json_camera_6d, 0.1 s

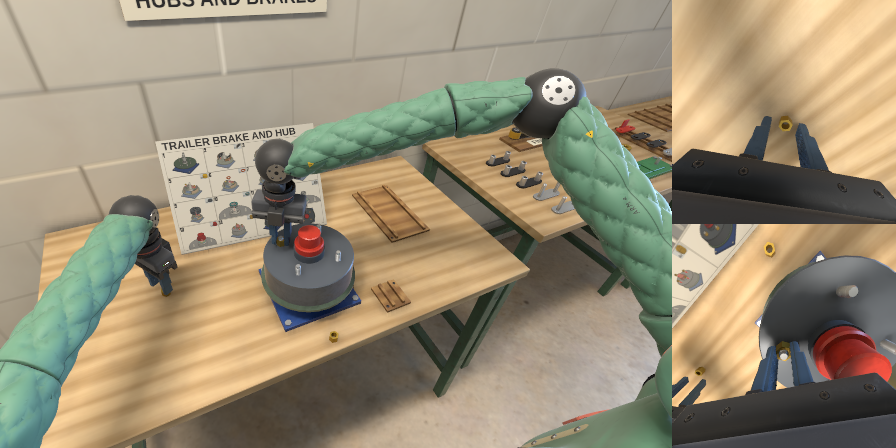R -129 35 875, -7 76 65, 99 12 -4, 18. L -413 142 882, -6 75 66, -85 -38 35, 35. Base. Camera 757, 6 -75 -66
{"right": {"position": [-0.129, 0.035, 0.875], "rotation": [0.105, -0.642, 0.759, 0.992, 0.119, -0.037], "gripper": 0.018}, "left": {"position": [-0.413, 0.142, 0.882], "rotation": [-0.516, 0.542, -0.663, -0.854, -0.380, 0.355], "gripper": 0.035}, "base": [0.000, 0.000, 0.000]}

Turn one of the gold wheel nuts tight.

{"right": {"position": [-0.128, 0.034, 0.877], "rotation": [0.609, -0.493, 0.621, 0.791, 0.433, -0.432], "gripper": 0.000}, "left": {"position": [-0.413, 0.143, 0.882], "rotation": [-0.516, 0.542, -0.663, -0.854, -0.379, 0.355], "gripper": 0.035}, "base": [0.000, 0.000, 0.000]}
